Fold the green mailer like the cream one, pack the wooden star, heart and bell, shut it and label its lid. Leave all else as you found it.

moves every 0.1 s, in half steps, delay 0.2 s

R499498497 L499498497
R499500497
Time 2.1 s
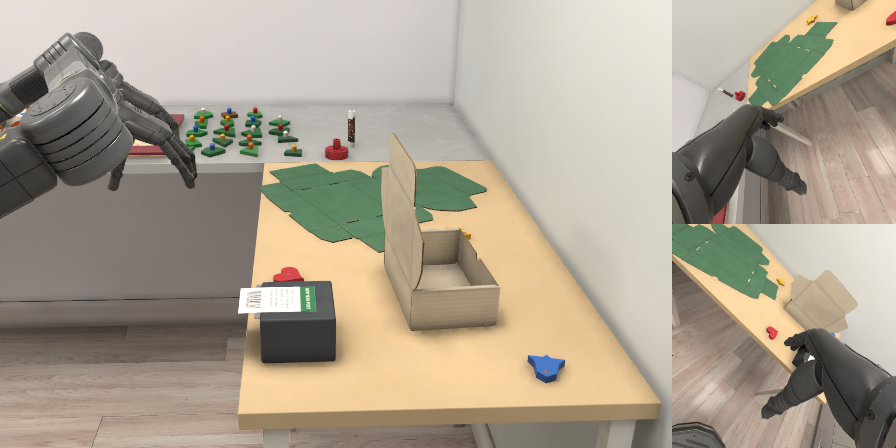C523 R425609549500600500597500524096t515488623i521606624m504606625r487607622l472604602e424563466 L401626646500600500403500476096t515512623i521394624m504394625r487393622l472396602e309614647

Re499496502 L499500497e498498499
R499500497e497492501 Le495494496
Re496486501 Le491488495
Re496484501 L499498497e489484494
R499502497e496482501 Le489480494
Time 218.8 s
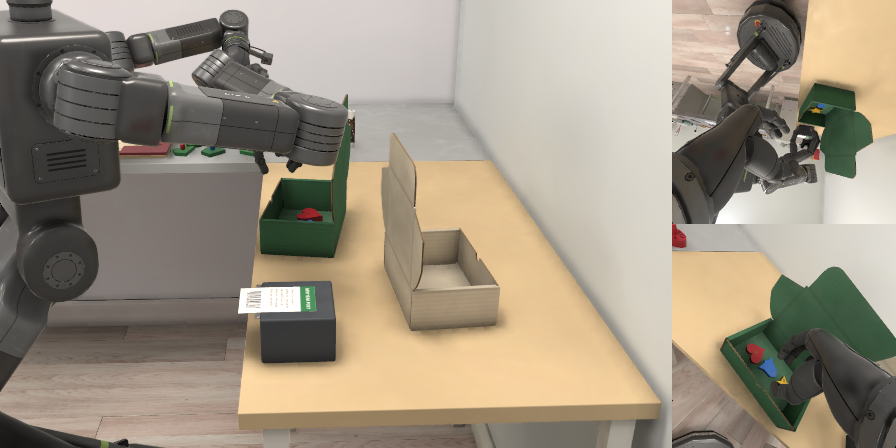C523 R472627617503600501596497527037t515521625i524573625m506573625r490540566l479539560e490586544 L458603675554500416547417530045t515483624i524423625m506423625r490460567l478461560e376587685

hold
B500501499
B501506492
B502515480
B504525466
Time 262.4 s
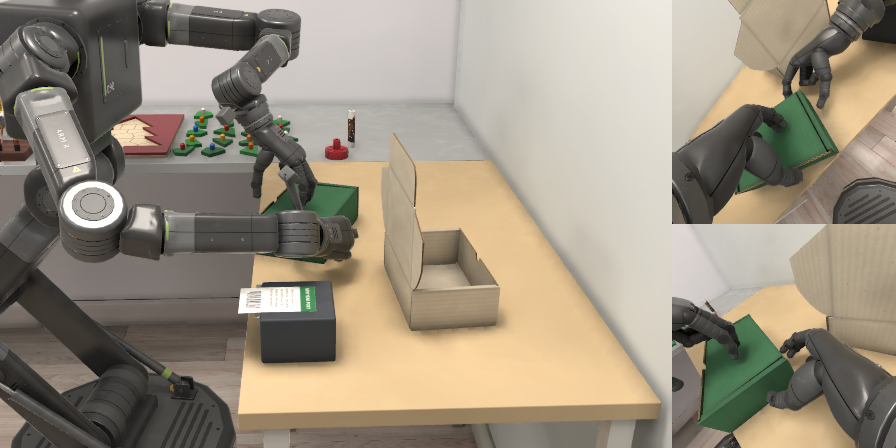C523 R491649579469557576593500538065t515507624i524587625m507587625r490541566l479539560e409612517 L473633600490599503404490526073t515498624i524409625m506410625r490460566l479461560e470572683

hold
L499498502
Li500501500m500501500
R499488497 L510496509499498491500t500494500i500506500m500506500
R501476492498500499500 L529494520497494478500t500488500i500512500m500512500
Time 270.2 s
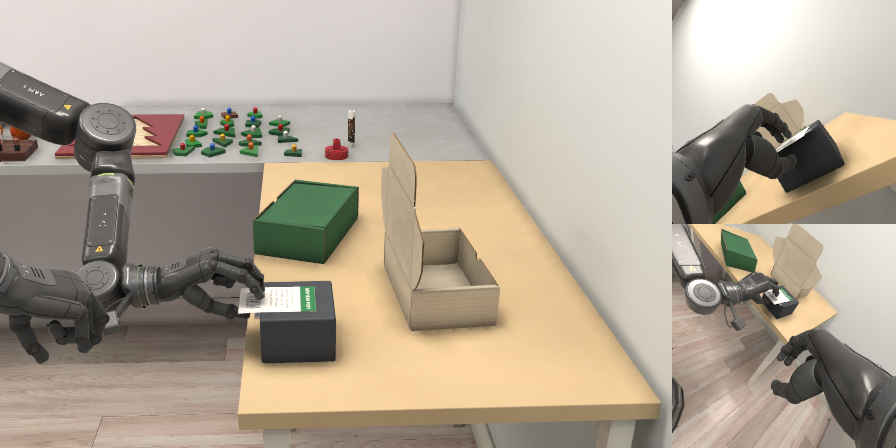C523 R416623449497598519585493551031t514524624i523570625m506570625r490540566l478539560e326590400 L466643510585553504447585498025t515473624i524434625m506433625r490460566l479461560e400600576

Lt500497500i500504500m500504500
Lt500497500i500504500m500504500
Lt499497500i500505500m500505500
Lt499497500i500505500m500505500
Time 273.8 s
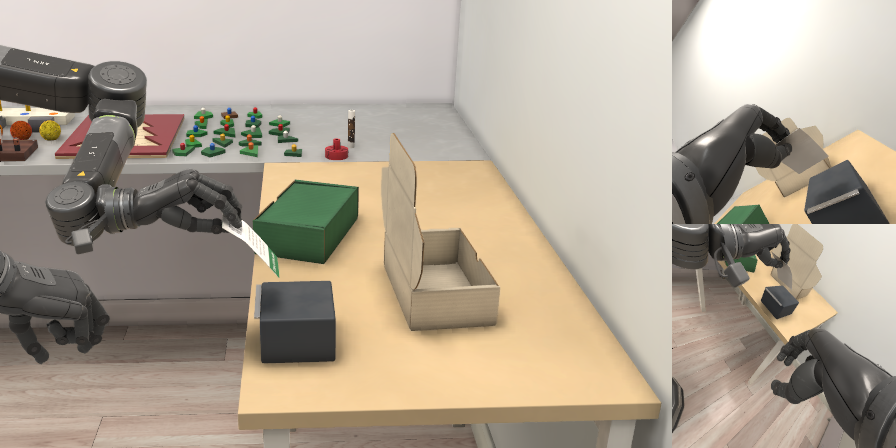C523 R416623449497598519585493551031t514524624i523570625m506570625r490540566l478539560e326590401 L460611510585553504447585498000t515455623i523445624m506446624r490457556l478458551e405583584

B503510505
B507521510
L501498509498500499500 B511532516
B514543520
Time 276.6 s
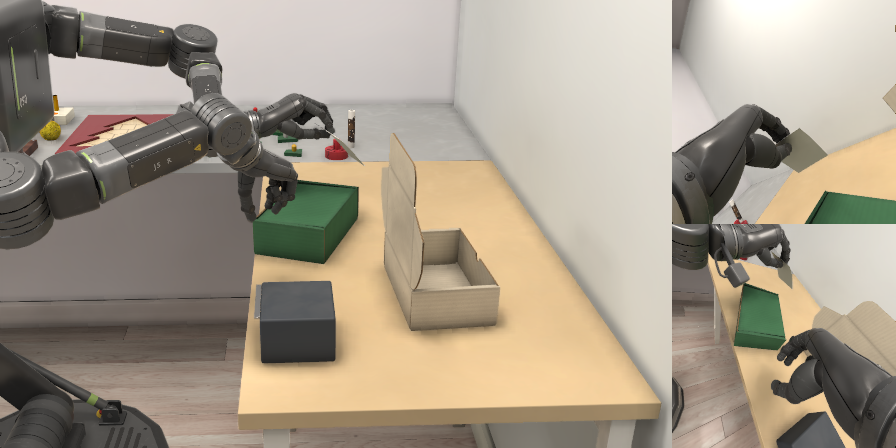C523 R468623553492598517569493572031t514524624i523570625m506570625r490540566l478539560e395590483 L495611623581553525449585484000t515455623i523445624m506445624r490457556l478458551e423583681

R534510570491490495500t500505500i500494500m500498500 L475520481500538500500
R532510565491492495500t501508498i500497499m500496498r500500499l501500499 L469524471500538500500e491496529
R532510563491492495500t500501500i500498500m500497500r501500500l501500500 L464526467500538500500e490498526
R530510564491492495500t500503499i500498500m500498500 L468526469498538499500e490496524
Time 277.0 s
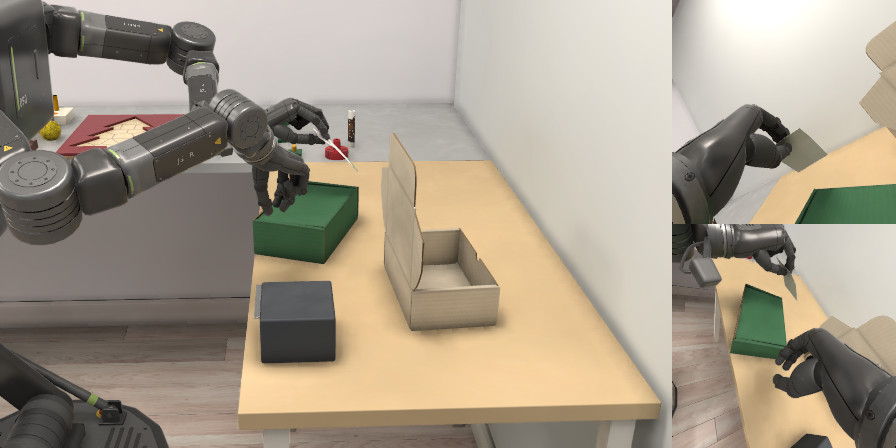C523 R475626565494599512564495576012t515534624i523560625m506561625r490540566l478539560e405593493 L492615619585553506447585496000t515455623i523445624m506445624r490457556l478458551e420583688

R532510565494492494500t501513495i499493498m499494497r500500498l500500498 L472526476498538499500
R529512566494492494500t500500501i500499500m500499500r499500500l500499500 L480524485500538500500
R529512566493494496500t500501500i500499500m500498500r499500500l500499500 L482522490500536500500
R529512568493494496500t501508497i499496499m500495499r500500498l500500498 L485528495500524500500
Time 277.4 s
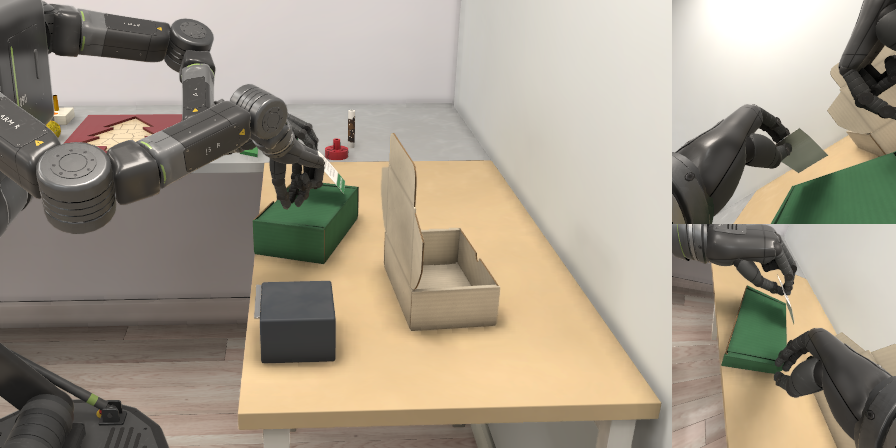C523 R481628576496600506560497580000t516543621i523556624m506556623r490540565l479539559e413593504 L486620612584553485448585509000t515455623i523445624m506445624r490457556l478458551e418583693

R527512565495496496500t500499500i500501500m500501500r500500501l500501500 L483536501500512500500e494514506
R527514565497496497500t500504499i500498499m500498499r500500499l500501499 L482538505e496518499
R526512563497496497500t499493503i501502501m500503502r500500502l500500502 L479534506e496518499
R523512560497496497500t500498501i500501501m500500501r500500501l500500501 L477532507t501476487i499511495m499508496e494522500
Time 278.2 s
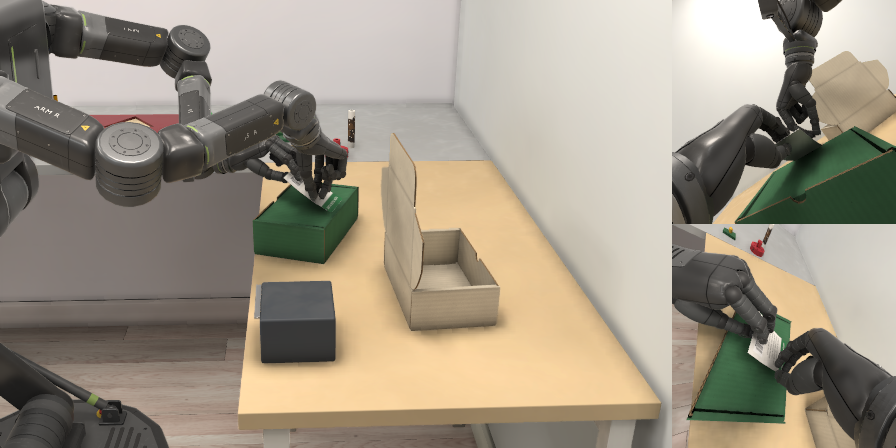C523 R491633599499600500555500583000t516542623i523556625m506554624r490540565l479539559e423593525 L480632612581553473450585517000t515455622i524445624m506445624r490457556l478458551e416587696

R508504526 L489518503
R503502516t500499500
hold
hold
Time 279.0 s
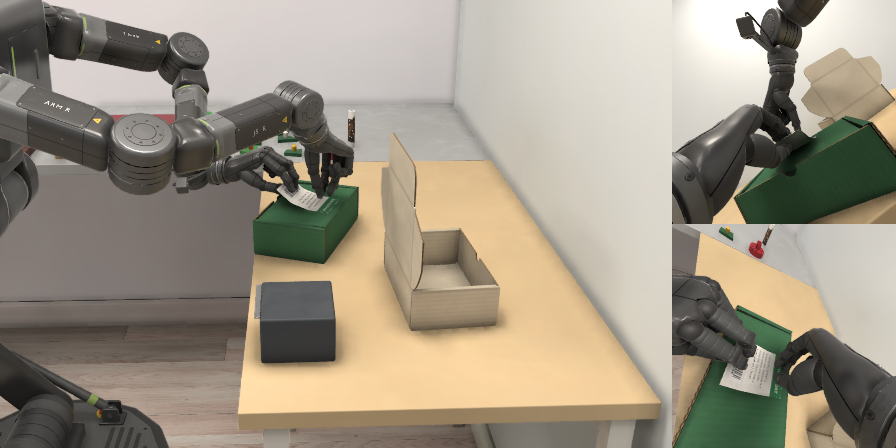C523 R494635607500600500555500584005t515537624i523557626m506557625r490540566l479539560e425592534 L477638613581553473450585517000t515455622i524445624m506445624r490457556l478458551e415591695

R497496495
hold
hold
R498498499
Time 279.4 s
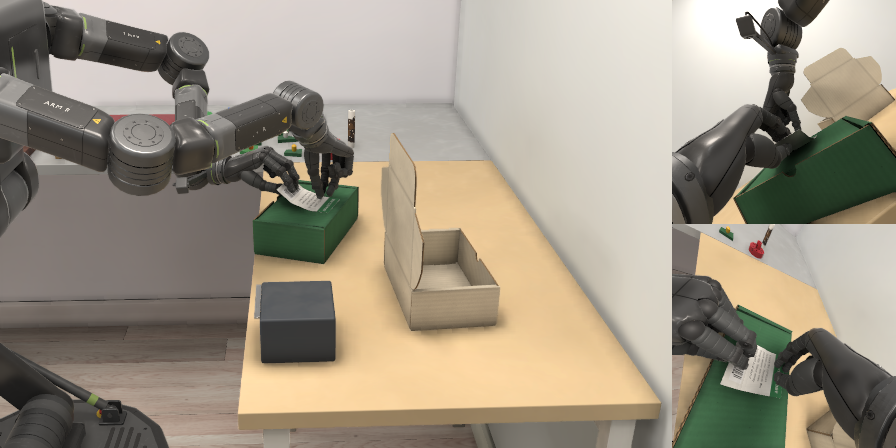C523 R494635606500600500555500584005t515537624i523557626m506557625r490540566l479539560e425593533 L477638613581553473450585517000t515455622i524445624m506445624r490457556l478458551e415591695

hold
R498504499
R498516499
R498522499
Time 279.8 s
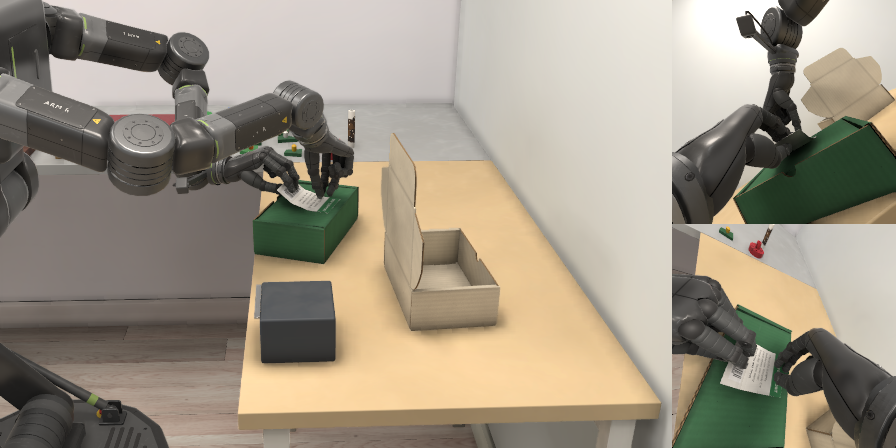C523 R494635606500600500555500584005t515537624i523557626m506557625r490540566l479539560e425592533 L477638613581553473450585517000t515455622i524445624m506445624r490457556l478458551e415591695

R500522500
R500514500 Lt501487494i499505498m500505498
R498510499 L498494499t501500500i500501500m500501500
R496506499 Lt500501500i500499500m500499500
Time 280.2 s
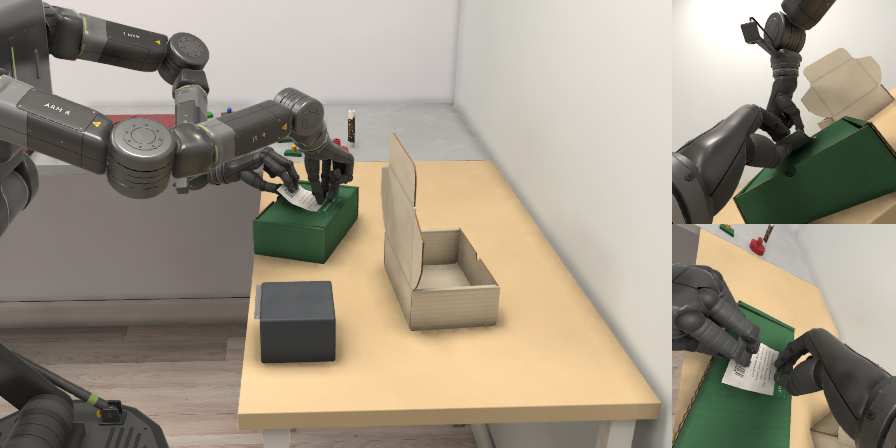C523 R494639606500600500555500584005t515537624i523557626m506557625r490540566l479539560e424594534 L477638613581553473450585517000t515455622i524445624m506445624r490457556l478458551e415591695

L500492500t500501500i500498500m500498500
L500494500t500501500i500497500m500497500
Ri501501499 L498492499t500502500i500497500m500497500
L496494501t499512501i500493501m500493501r500502503l500501503
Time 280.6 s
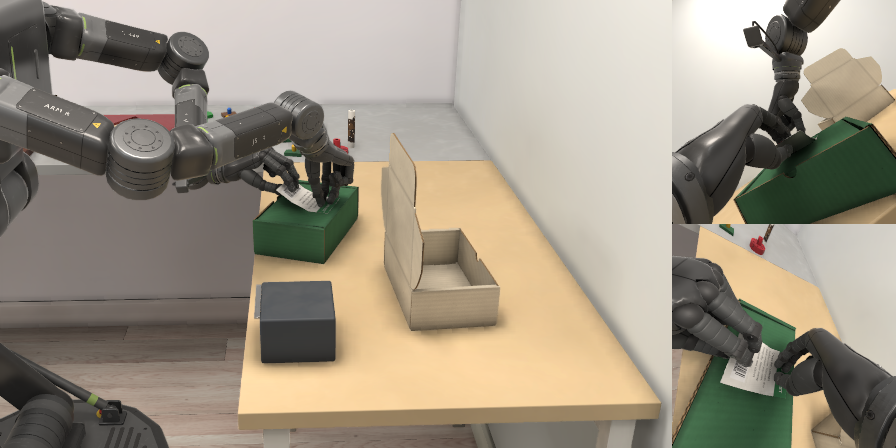C523 R494640607501600500555499584004t515537624i523556626m506557625r490540566l479539560e424595534 L477637613581553473450585517000t515457623i524443624m506443624r490457556l478458551e415590695

Ri501502500 L489494503t499515501r500501503
Ri500501501 L482496505t500514500r500502506l501502506
L472498508t500509499r500501504l500501503
Rm501501501 L463496511t500506499
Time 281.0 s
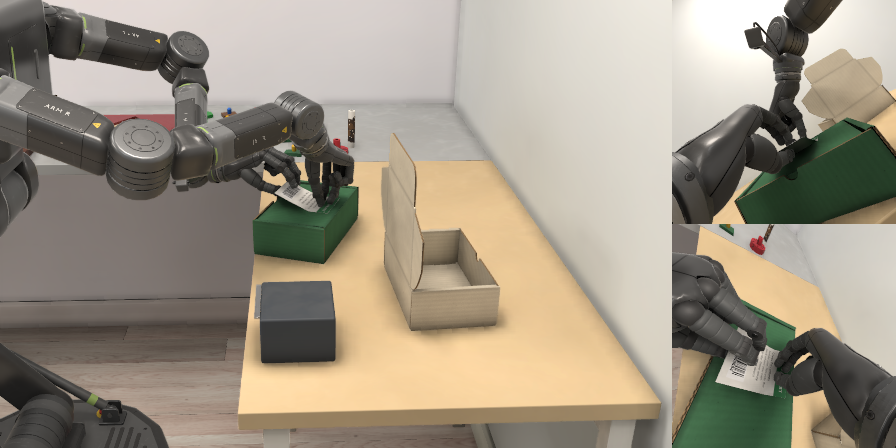C523 R494640607500600500555499584005t516537624i524557625m506556625r490540566l479539560e424595534 L477636613581553473450585517016t515468624i524437625m506437625r490458558l478459553e415590696

Rt498499500 L451494516t500503500r500500502l500500502e489498522
R499506496i500501500 L438490518t500501500e485496527
Rt497499501m499500500 L423484524t500499501r500500502e481494534
Rt498499501 L432482522t500497501i500499500r500500502l501500502
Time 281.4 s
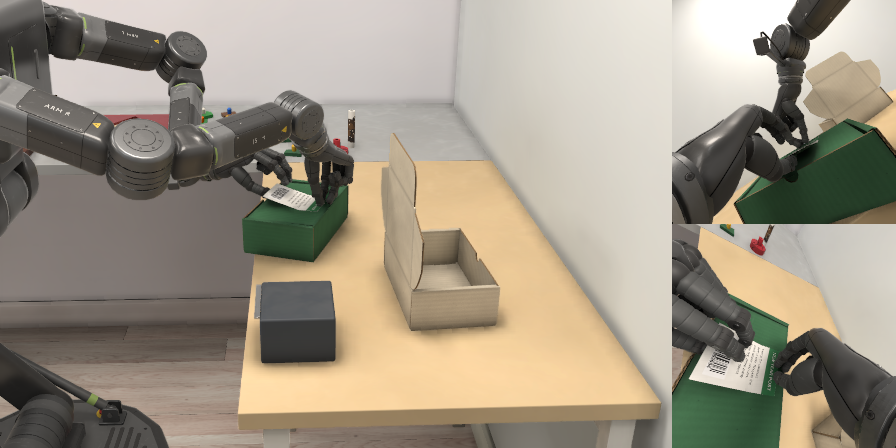C523 R494640607500600501555499584004t516537624i524556625m507557625r490540566l479539560e424595534 L471636615581553473450585516026t515477624i524436625m506436625r490459563l478460556e413591699

Rt498498501 L460490512t499496501
Lt499496500
L499498497t500497500r500501501
Rt497497500 Lt500497500
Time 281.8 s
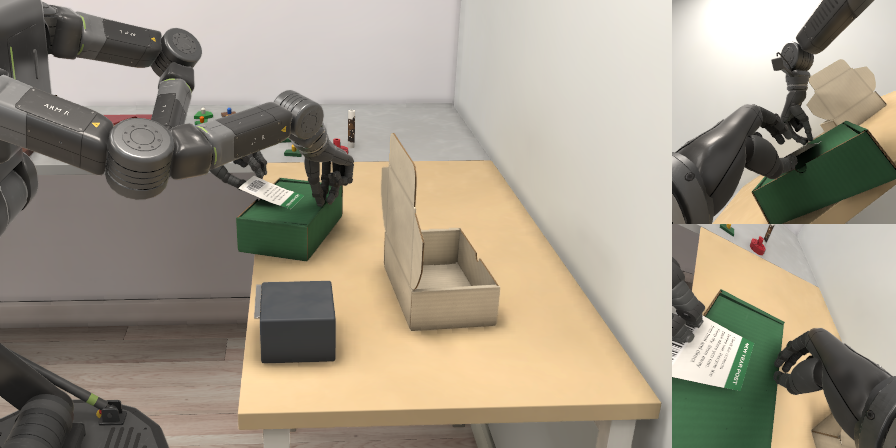C523 R494640607500600500555500584004t516538624i524557625m506557626r490540566l479539560e424595535 L460633619581553473450585517024t515475625i524435625m506436625r490459565l479461559e410590704

hold
hold
hold
R497492495t496497501 Lt500498499m500501500
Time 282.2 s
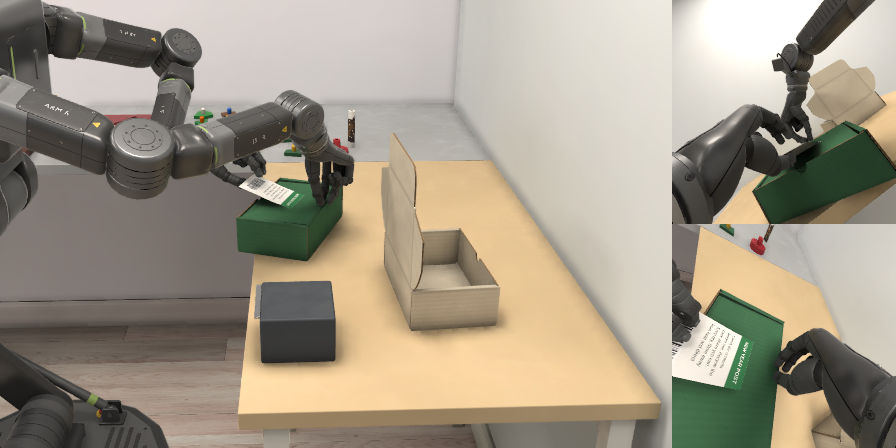C523 R494640607500600500555500584005t516537624i524557625m506557626r490540566l479539560e424595535 L460633619581553473450585517020t515471625i524435625m506436625r490460566l479461559e410590704

R497478495 Lt500499499i500504500m500504500
R499462497
R498454499t501501500 Li500499500m500500499
R496464499t502502499 Lt501494499i499500500m500501499r500500499l500500499
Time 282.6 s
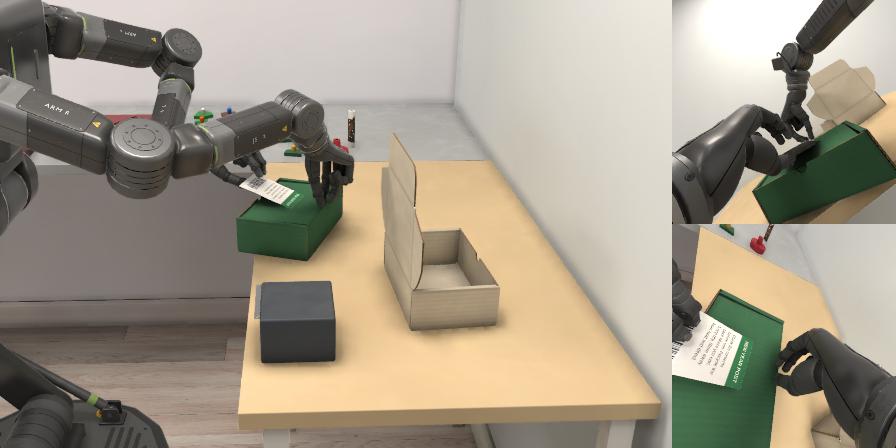C523 R494639606500600500555500584007t513535625i524557625m506557626r490540566l479539560e424594534 L460634619581553473450585517018t515469624i524436625m506437625r490460566l479461559e410590704

R496482499t502502499 Lt501487497i499504499m500505498r500500497l500500497
Lt502480493i498509497m499509496
Lm499507497r500500497l501500497
Rt501500500 Lt502486493i499507497m499507497r500500497
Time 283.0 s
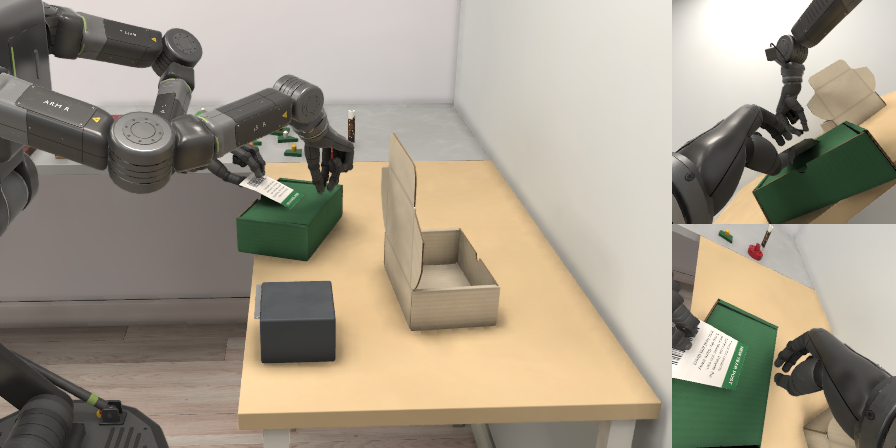C523 R494633606500600500555500584006t514536624i524557625m506557626r490540566l479539560e425592534 L460633619581553473450585517005t516460622i523440624m506442624r490460564l479461558e410590704

L501496498t502487494i499508497m500507497r500500497l501499498
L510482495t502486494i499510497m500509496r500500497l500500498
L524464491500498500500t502486494i499511496m500510496r500500497l500500498
L545452483t502485493l500500498e518468489
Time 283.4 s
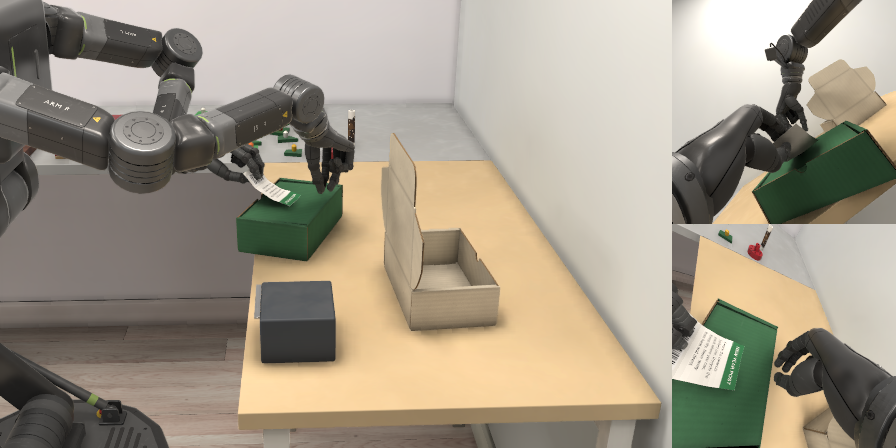C523 R494633606500600500555500584005t515537624i524557625m506557626r490540566l479539560e425592534 L460633619581553473450585517000t516454619i522443623m506445622r490460561l479460555e410590704

Re503492499 L560452477t501484493i498512496m499511496r500499498l500499498e523466482
L567464475m499511495e522472478
L559478479t501483492l500499499e517484478
L536490486t501481491i498513495m499511494r499499499l500499499e511492485
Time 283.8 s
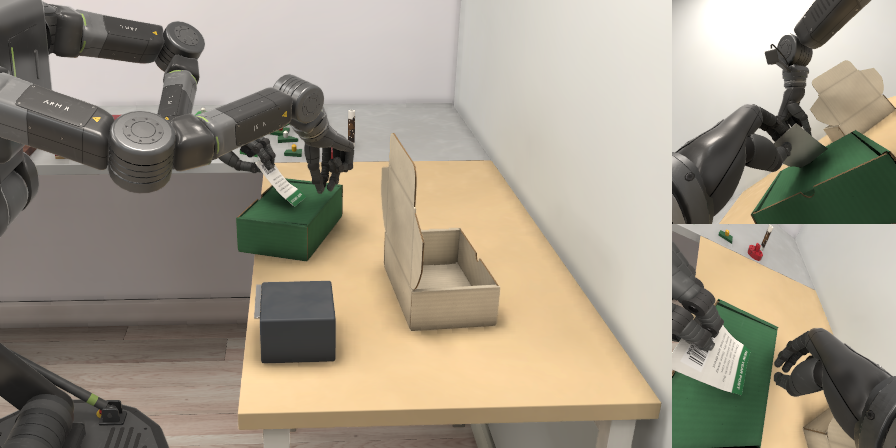C523 R494633606500600500555500584005t515537624i524557625m506557626r490540566l479539560e425591534 L467626616581553474450585516000t517454620i523444624m506446623r491460558l479460552e412585702

L512496495
hold
Lm499512494r500498499
hold
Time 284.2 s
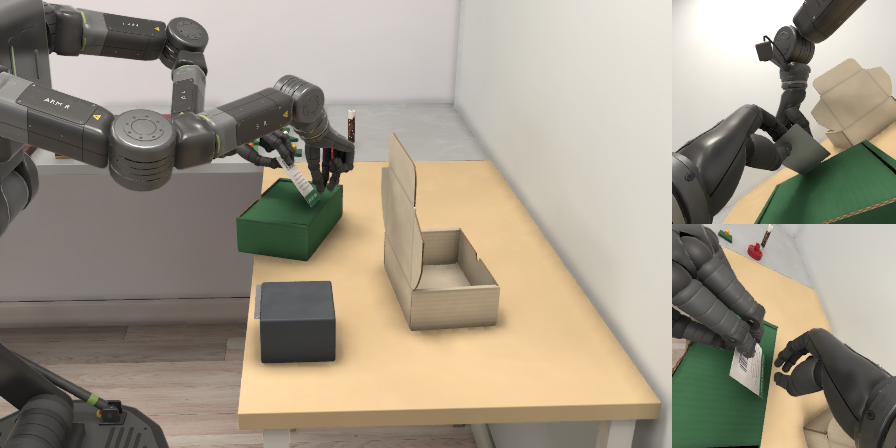C523 R494633606500600500555500584005t515537624i524557625m506557626r490540566l479539560e425590533 L476624613581553474449585516000t516454621i522444625m507446624r490459557l478458551e415583700

L498504499
L499516502
L494526504
L488532505
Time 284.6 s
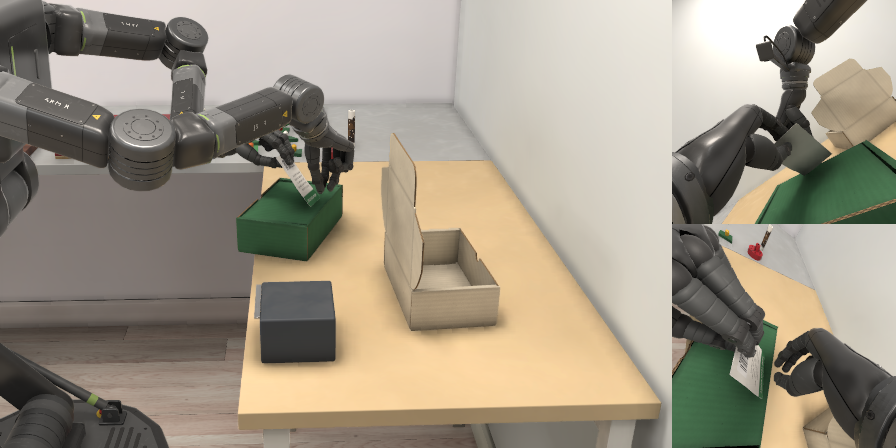C523 R494633606500600500555500584005t515537624i524557625m506557626r490540566l479539560e425591533 L475624614581553474450585516000t517454621i523444625m509446624r490457556l478458551e414583700

R491500503500498500500 L482534505e497520495
R476502509 L482534505
R464510514500498500500 L482532505
R460516512 L484528505
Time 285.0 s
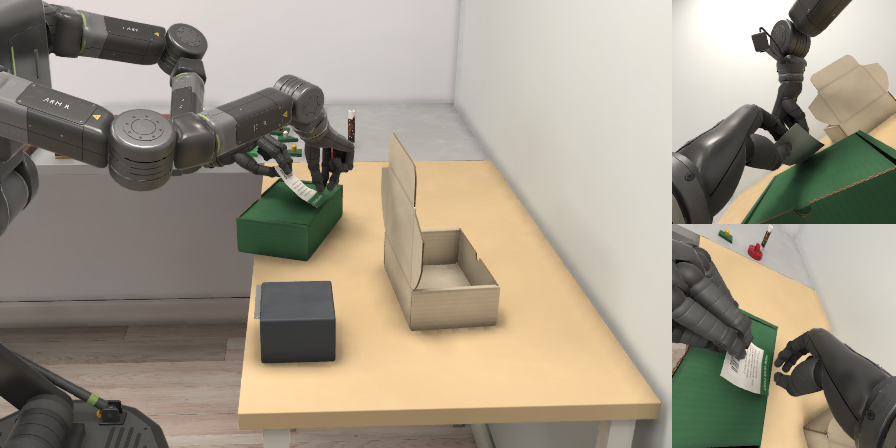C523 R493633607500600500554500584005t515537624i524557625m506557626r490540566l479539560e425591533 L474631615581553474450585516000t517454621i523444625m509446624r490457556l478458551e414588699

R468516509 L487522502m496513493
R482510505
L496502499
Lm503510494
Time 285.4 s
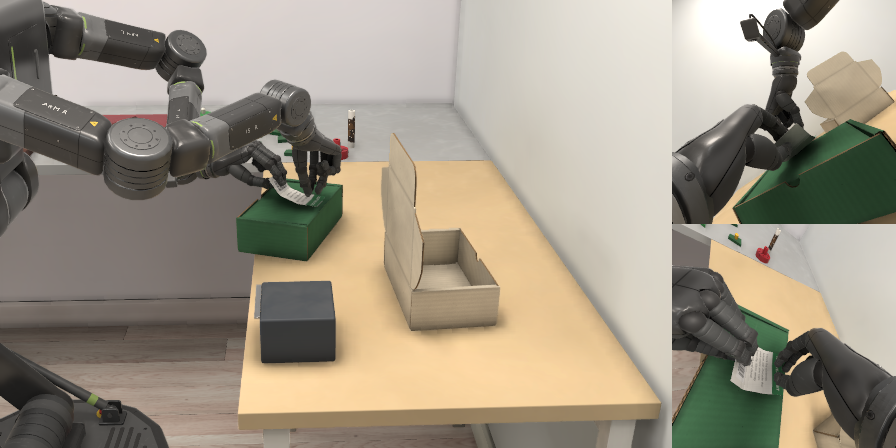C523 R487636609500600500554500584005t515537624i524557625m506557626r490540566l479539560e423594530 L471636615581553474450585516000t516454621i522444625m504447624r490457556l478458551e413591699

hold
L498496499
L500490500500506500500
L502486501500514500500t500486494i499510496m501508495
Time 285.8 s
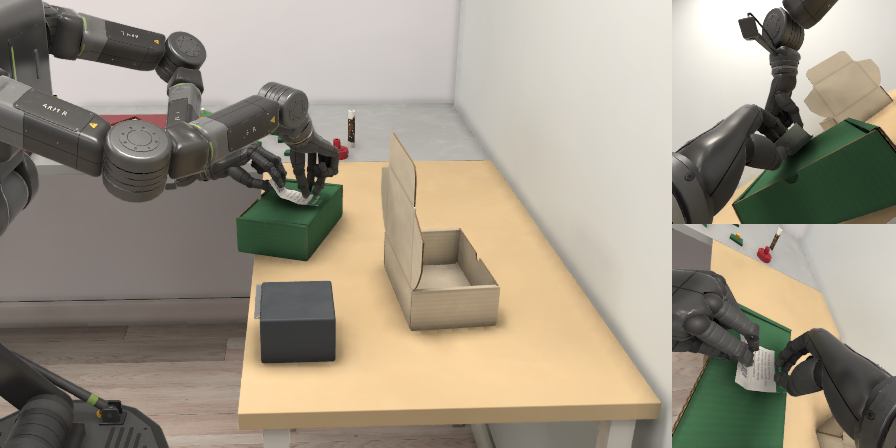C523 R487636609500600500554500584005t515537624i524557625m506557626r490540566l479539560e423594530 L471636615581553474450585516000t517454621i522444625m504447624r490457556l478458551e413591699

L502488501t500495498i500504499m500503499
Lt500501500i500499500m499500500
L496496499t500501500i499499500m499499500
Lt500502500i499498500m500498500
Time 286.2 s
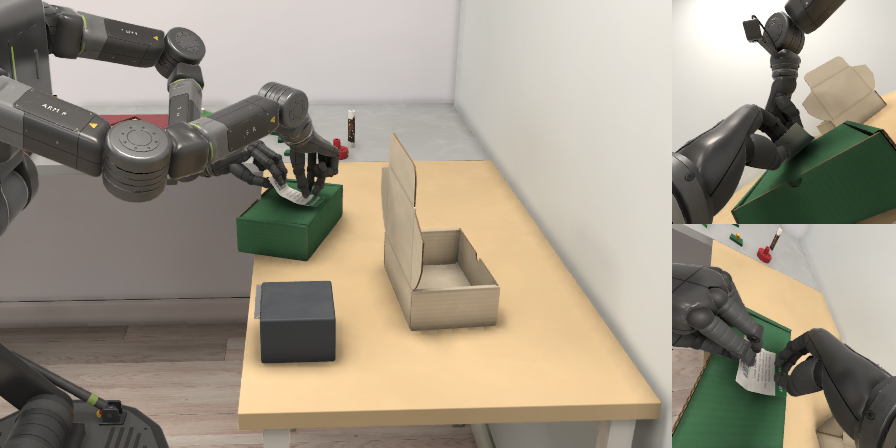C523 R487636609500600500554500584005t515537624i524557625m506557626r490540566l479539560e423594530 L471635616579553469451585519000t517455621i523443625m505447624r490457556l478458551e412589701

Lt500502500i500498500m500498500
Lt499508501i500494500m500494500r500501501l500501501
Lt498515502i501493500m501490500r500503503
Lt498518502m502491501r500502506l500502505
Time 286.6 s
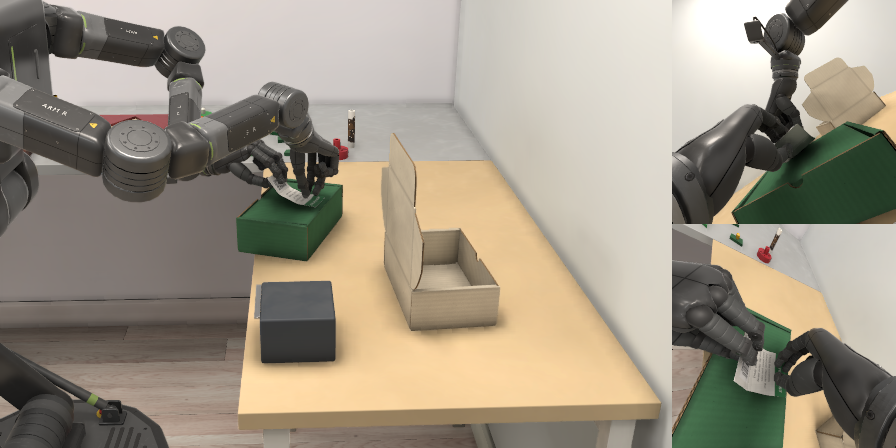C523 R487636609500600500554500584005t515537624i524557625m506557626r490540566l479539560e423594530 L471635615579553469451585519000t517457621i522441625m504445624r490457556l478458551e412589701

Lt499516502m502494501l501501504
Lt499511501r500500503l501502504
Lt500507501r500500502l501501503
Lt500503501r500500502
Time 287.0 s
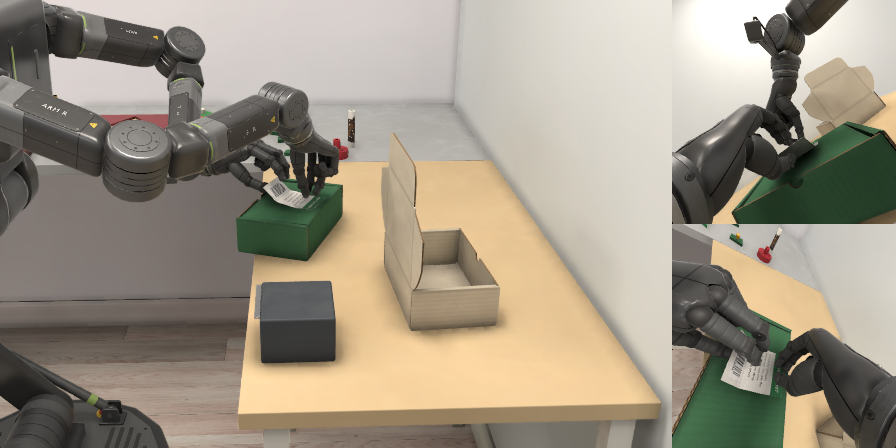C523 R487636609500600500554500584005t515537624i524557625m506557626r490540566l479539560e423594530 L471635616579553469451585519028t515477624i523434625m506434625r490460562l478460555e412589701

Lt500500501r500500502l500500502
Lt500497500r500500502
Lt500495500i501499500r500500502
R494500500 Lt500495500l500499501
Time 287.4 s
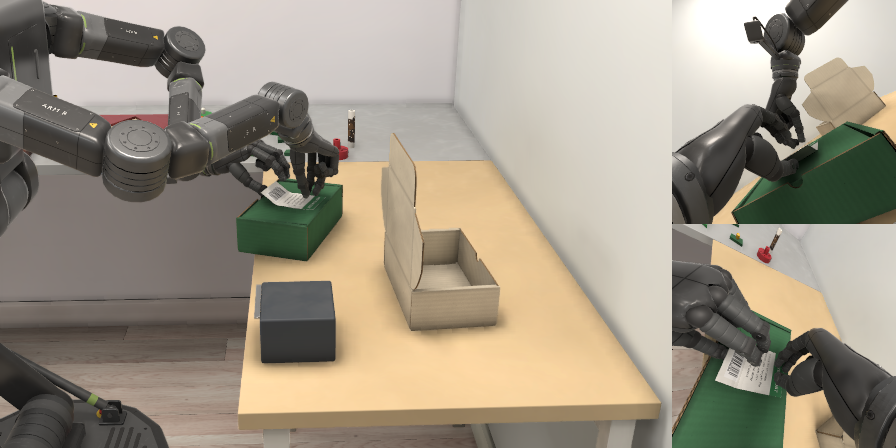C523 R487636609500600500554500584005t515537624i524557625m506557626r490540566l479539560e423594530 L471635615579553469451585519032t515481625i523434625m506434625r490460564l479462558e412589701

R487510502 Lt500495500
R482518503 Lt500496499
R484520503 Lt500497499
R491516501
